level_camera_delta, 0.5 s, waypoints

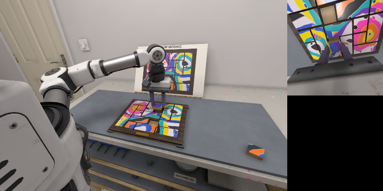R 37 324 514, 0 100 0, -95 0 32, 37. Base. Camera 389, -4 47 88, 100 9 0

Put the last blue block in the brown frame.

R501503498500503500490 B500500500
